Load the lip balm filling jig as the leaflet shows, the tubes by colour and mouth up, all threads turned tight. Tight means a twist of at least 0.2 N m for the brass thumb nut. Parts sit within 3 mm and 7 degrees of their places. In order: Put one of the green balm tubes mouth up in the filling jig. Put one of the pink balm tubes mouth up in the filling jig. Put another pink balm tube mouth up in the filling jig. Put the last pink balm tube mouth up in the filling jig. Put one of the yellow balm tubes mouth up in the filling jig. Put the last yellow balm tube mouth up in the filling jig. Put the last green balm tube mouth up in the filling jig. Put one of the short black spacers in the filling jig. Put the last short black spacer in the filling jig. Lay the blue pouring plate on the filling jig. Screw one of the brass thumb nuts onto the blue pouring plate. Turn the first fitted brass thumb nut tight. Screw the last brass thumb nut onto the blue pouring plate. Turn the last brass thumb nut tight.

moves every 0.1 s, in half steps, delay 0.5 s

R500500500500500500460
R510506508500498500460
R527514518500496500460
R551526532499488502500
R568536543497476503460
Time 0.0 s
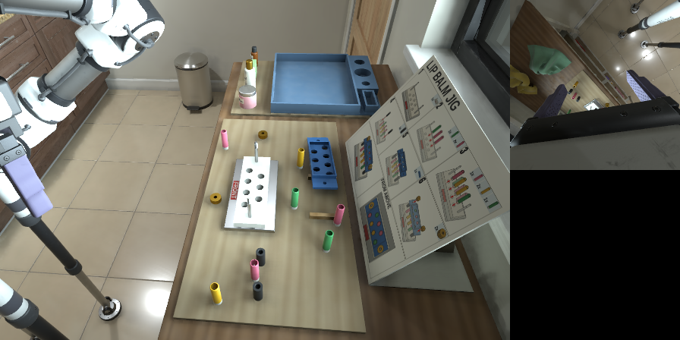C544 R429570315503599487416509554110e446554401

R578540548495460503460
R581540550493446504469
R581540550491438504500
R578540548489434505500
R578538548488434503500
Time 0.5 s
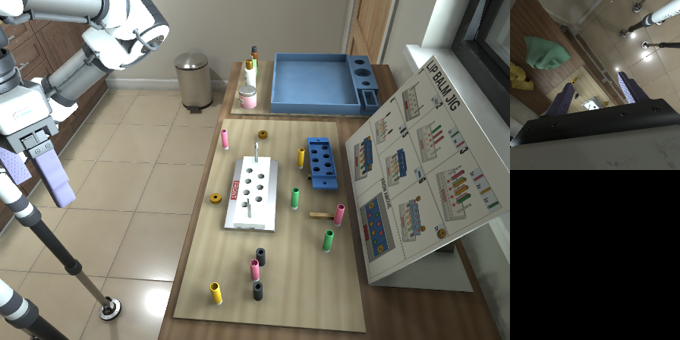C544 R436574319502599486413509549074e447557405

R580536548488434501500
R582536549487434499500e473522548
R582538549489434497500
R581536550489434497500
R581534550488434495500
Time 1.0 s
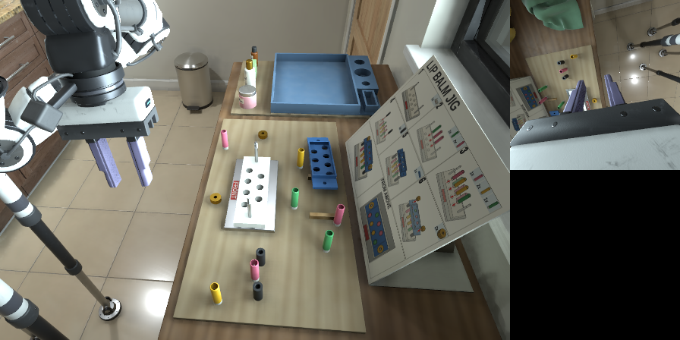C544 R457585332507598481400506498036e443565423

R583534551490434494500
R583536553490434492500
R583534553491434490500
R582532556493434489500e493498506
R584532557495436489500e502500500
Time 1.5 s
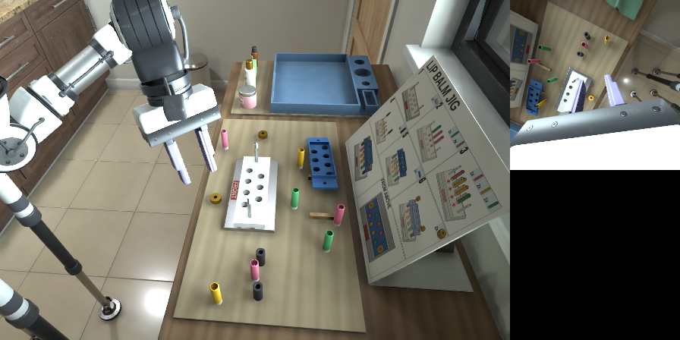C544 R479595345520595478419504441036e435570435

R586534557496442491500
R584538555496456493500
R577544553499472494500
R562544540501486496500
R541542525
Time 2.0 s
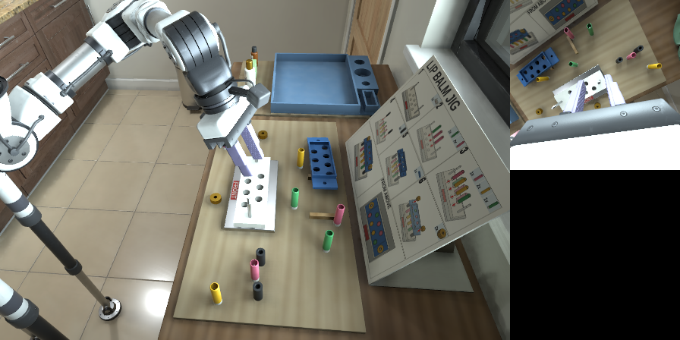C544 R501604359538592488467501406036e431570440

R521528509
R507512502
R500502500
hold
hold
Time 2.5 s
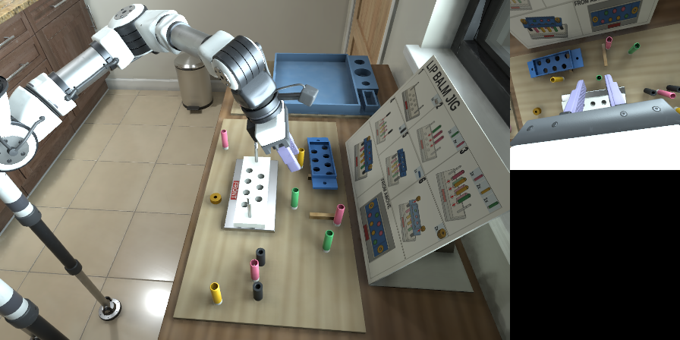C544 R521614372544590498497500400036e434574439

R500504500
R499522496
R499542494
R500554490
R500558490
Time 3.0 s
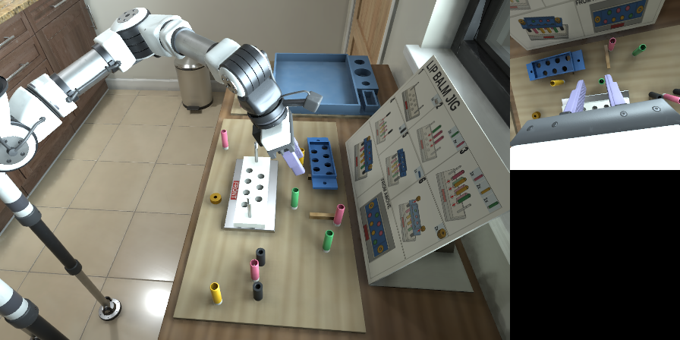C544 R522617372544590499496500400036e435576439

R500560492
R499560494
R499552496
R500540498
R500524500
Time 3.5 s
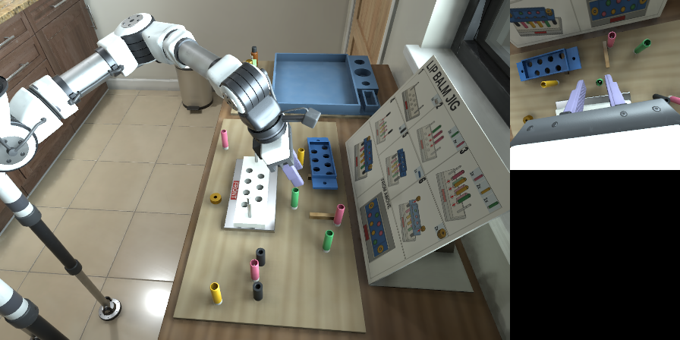C544 R522626371544590499496501400036e436579439

hold
hold
R500498500498500500474
hold
R500500500
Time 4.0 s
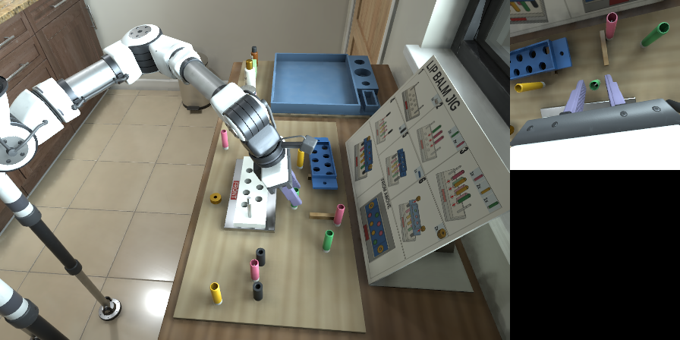C544 R522639370544590499496501400036e437585440

hold
hold
hold
R500500500500500500495
R500500500500500500504
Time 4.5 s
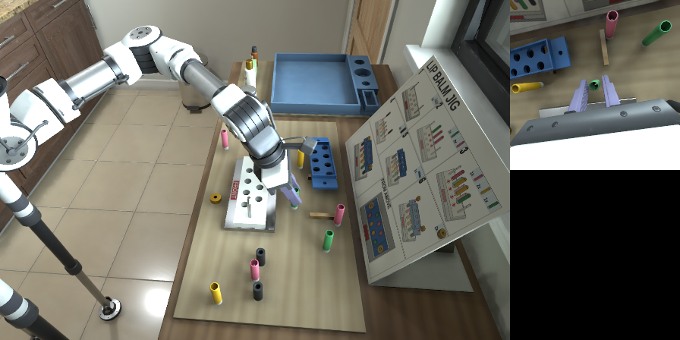C544 R522640370544590498496500400019e437586440

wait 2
R498482500
R495462505
R481444521500494500500
R463442540500488500500
R444458557500484500500
R434482566500482500500
R441498560500486500500
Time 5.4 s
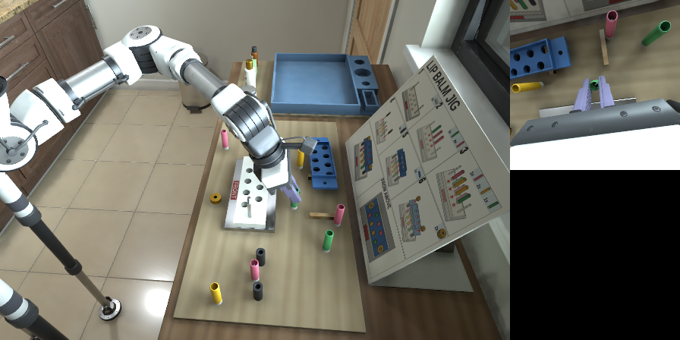C544 R522638370544590498496500400015e437585440

R454506549500492502500
R469512533
R481514521
R490514511
R497514503
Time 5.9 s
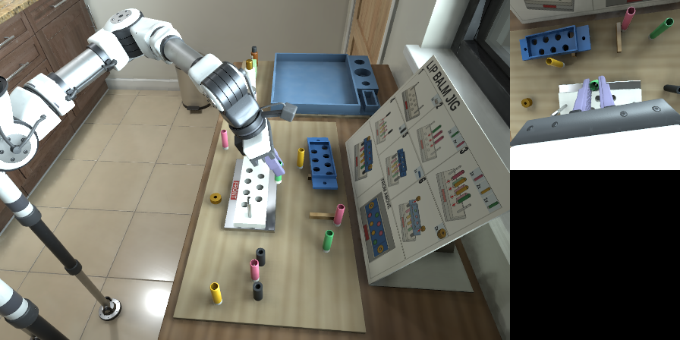C544 R511627381545589503507499400015e426578448

R500512500
R500508500
R500504500
hold
hold
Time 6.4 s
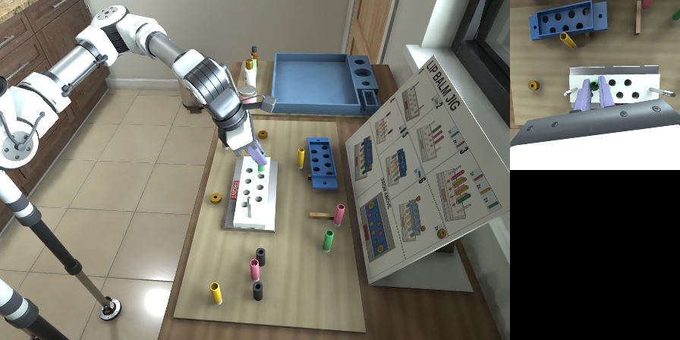C544 R504630390544590504510500401015e417579454

hold
hold
R500502500
R500506500
R500510500
R500510500
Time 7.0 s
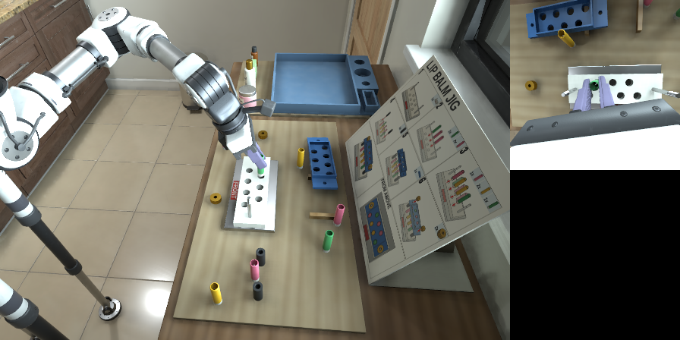C544 R504632390544590504510500401015e417580454

R500510500
R500510500
R500510500
R500510500
R500510500
R500510500
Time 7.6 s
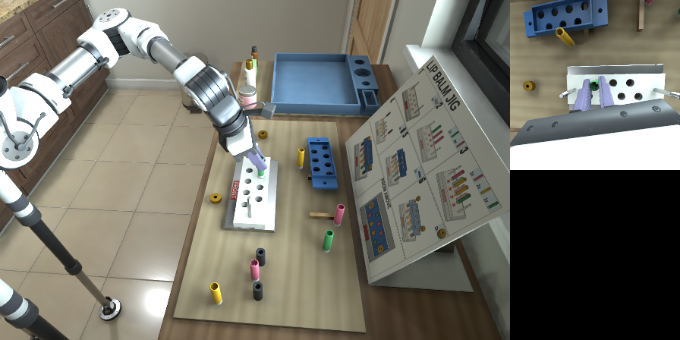C544 R504633390544590504510500401015e417581455

R500508498500500500510
R500504498500500500508
hold
hold
hold
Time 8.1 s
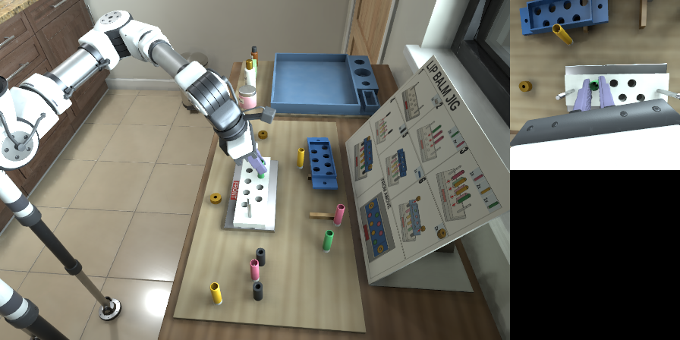C544 R504636390544590504510500401015e418582455

hold
hold
hold
R500482502
R500462502500500500513
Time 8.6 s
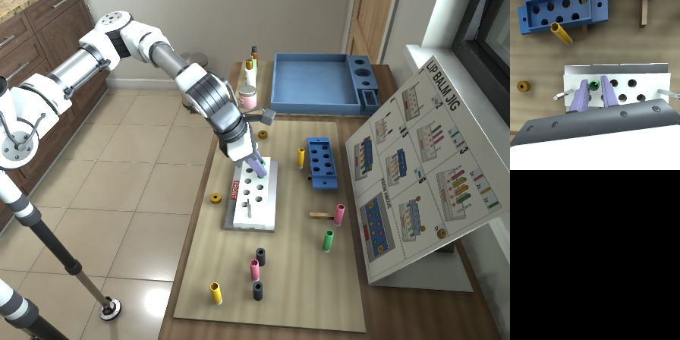C544 R504637390544590504510500401023e418582455

R500446500
R503442497
R525442483500502500500
R549452465502504500500
R569470448501508498500
R580486439500512498500
R581498438500514498500
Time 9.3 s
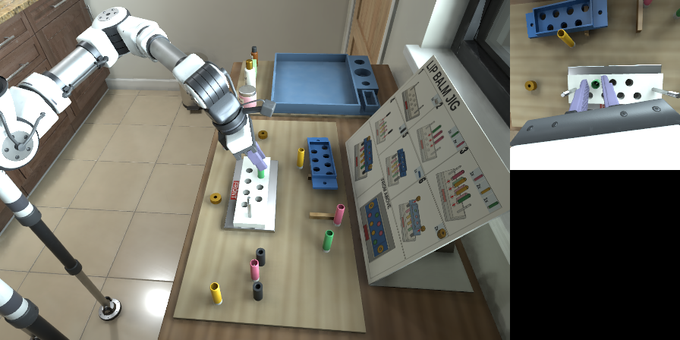C544 R504630390544590504510500401031e417579454

R581502438501514496500
R583506436501514496500
R581510438499514496500
R576520442499512496500
R568532450499510496500
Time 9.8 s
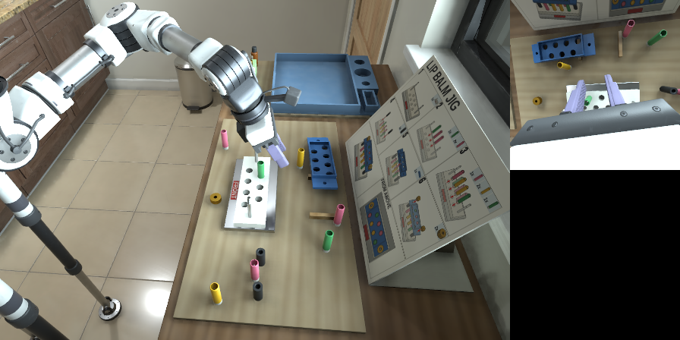C544 R517620379545590502505500400036e429575444

R547538466
R524538482
R509524494
hold
hold
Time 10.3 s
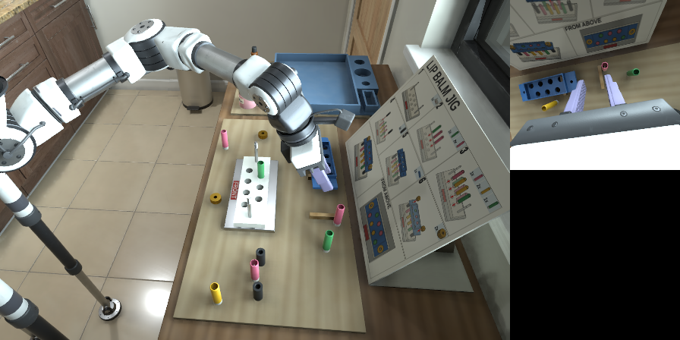C544 R537622363546589496492500400036e445579428

hold
hold
R502524500
R503546497
R503554497
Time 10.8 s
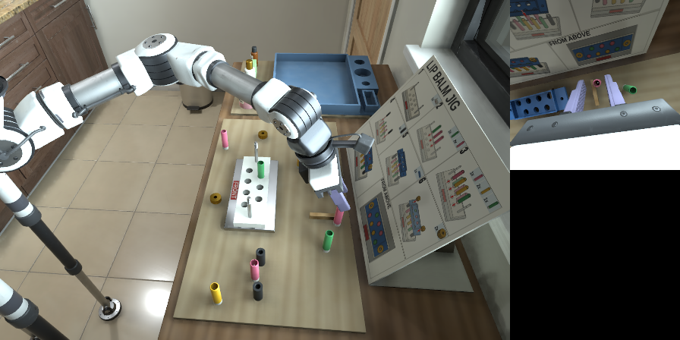C544 R544629358547588495490500400036e450583422

R502544500
R500526500
R500510500
hold
R500500500500500500475
hold
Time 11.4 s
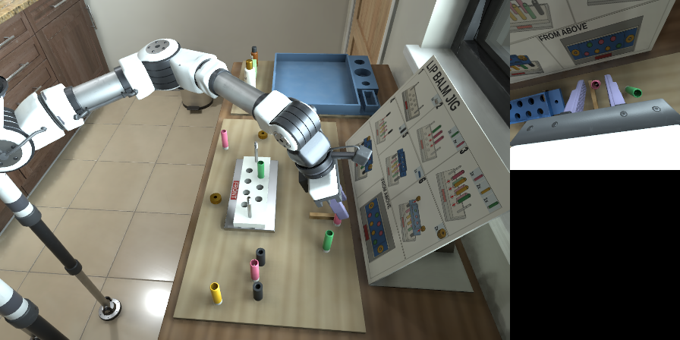C544 R545636358547588495490500400036e450587422

hold
hold
hold
hold
hold
hold
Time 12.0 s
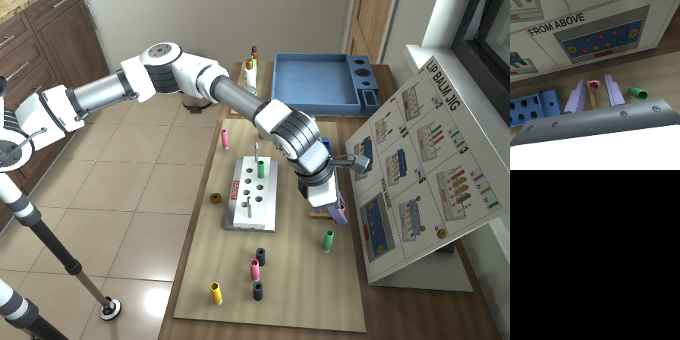C544 R545640358547588495490500400036e451589423

R500486500500500500494
R498468500500500500504
R493456504
R482454511
R453458526500496500500
R425464539500492500500e452478562
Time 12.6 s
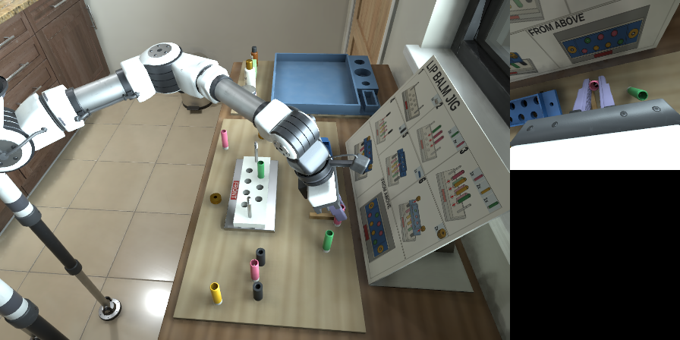C544 R545639358547588495490500400015e451589423

R407478550500490502500
R402490553500490502500
R400498554500488502500
R402500551500488500500
R413504547500490502500
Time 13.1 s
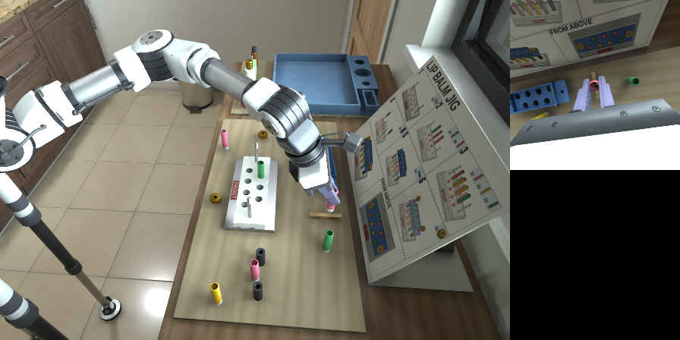C544 R538629361548588496492500400015e447583426

R429508538500494502500
R449512525
R467516517
R484518508
R495516503
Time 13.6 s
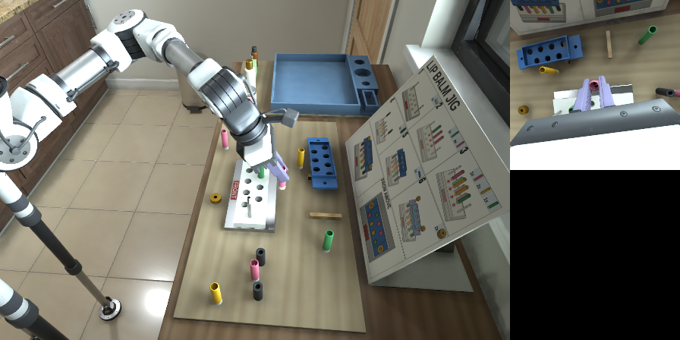C544 R513626375548587501502500400015e430578445

R498512500
R500508500
R500504500
R500502500
hold
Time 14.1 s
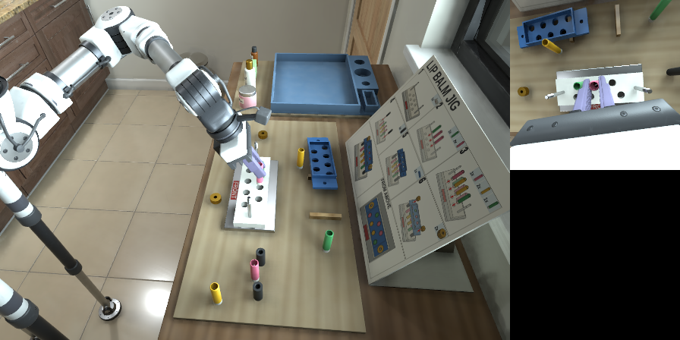C544 R503630380548588502504500400015e421579452

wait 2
R500502500
R500506500
R500510502502500500500
R500512502
R500510500
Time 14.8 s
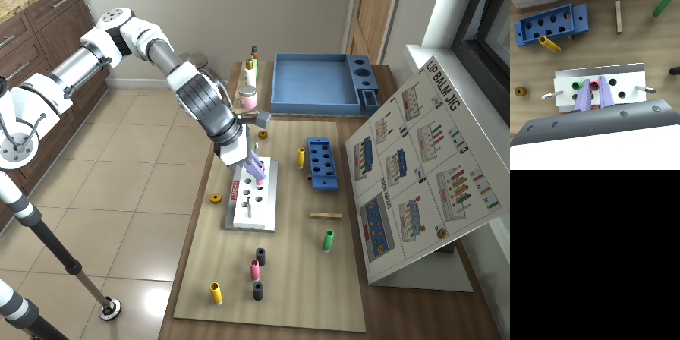C544 R503632381547588502504500400015e421580452

R500510500
R500510500
R500510500
R500508500
R500508500
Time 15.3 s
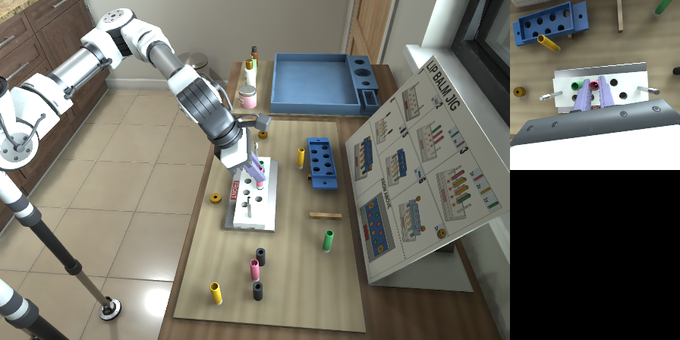C544 R503634381548588503504501400015e421580452

R500508500500500500510
R500506500500500500508
hold
hold
hold
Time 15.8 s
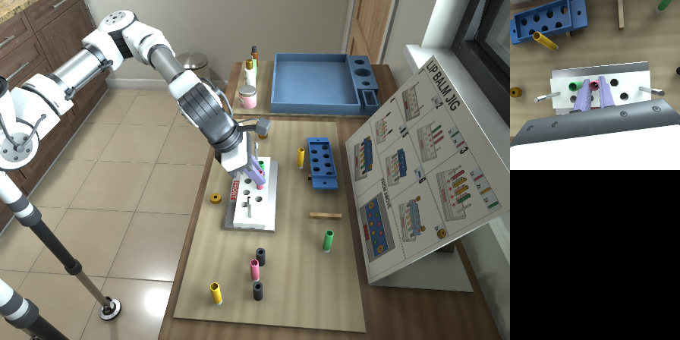C544 R503636381548588503504501400015e421581452

hold
hold
hold
R500482500
R500464500500500500513
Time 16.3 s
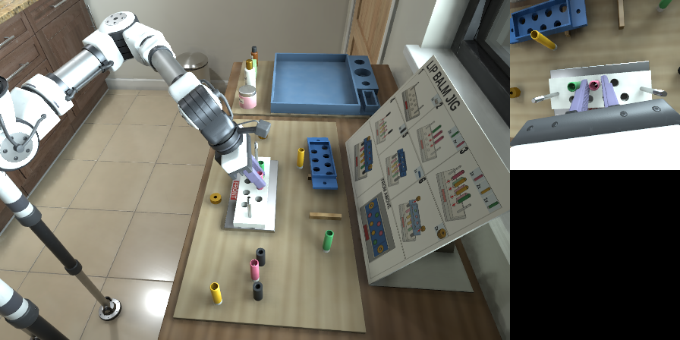C544 R503637381548588503504501400023e421582452

R500446500
R500440494500502500500
R499446465500510500500
R499462430500524502500
R497480406500548502500
R495492396499568504500
R494500394499580504500
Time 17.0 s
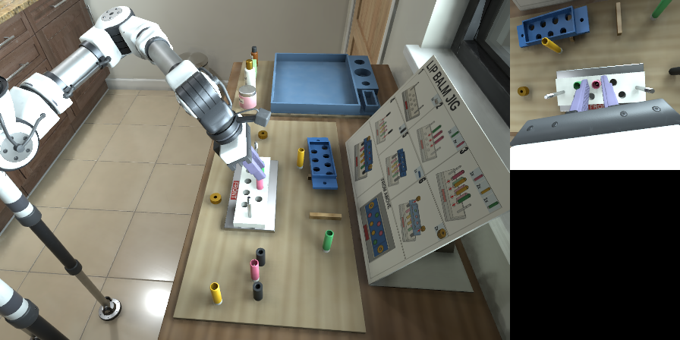C544 R503629381548588503504501400023e421579452

R494502394501582504500
R491504397501582504500
R489506400500580502500
R490514403500572502500
R492522411502556501500
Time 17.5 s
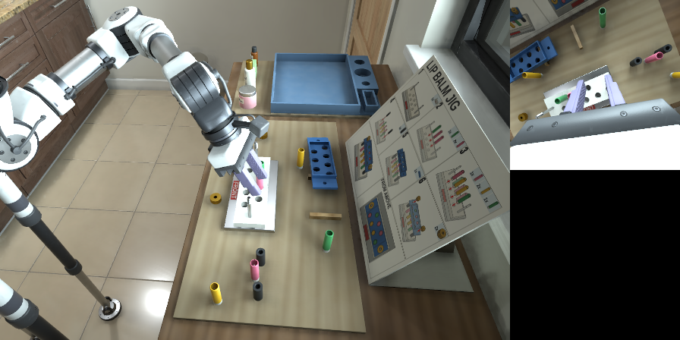C544 R502622360543589485465501406036e427577446

R494530435502532501500
R497530464500512500500
R499520486
hold
hold
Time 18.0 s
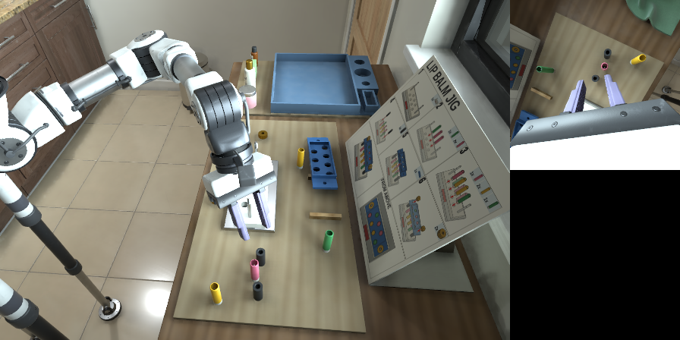C544 R499624334521590463413500451036e442586435

hold
R500500500
hold
hold
R501524498
R500546494
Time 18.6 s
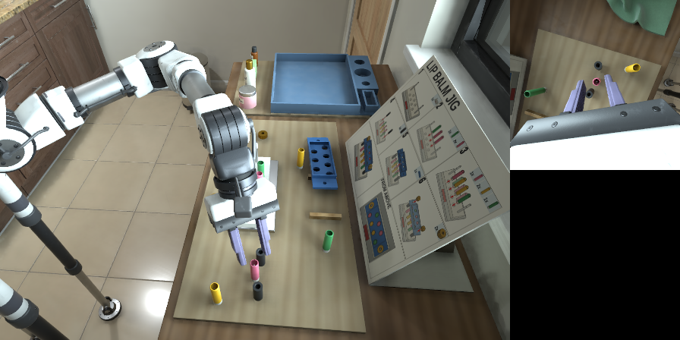C544 R499629326517591461409500459036e447590429

R501554496e504532499
R500544498e502532501
R500526500e500518502
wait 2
R500500500500500500475
hold
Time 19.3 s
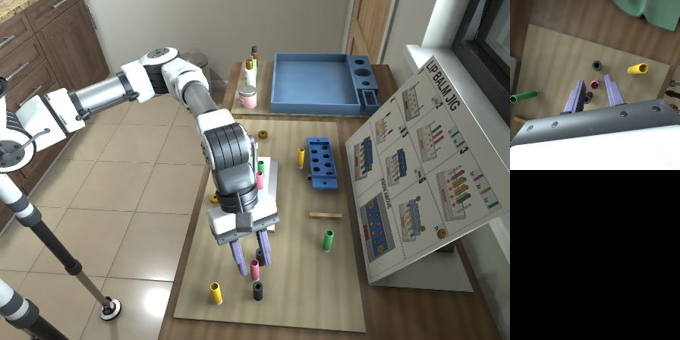C544 R499638326517591461409500459036e448594429

R500500500
hold
hold
hold
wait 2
R500500500500500500494
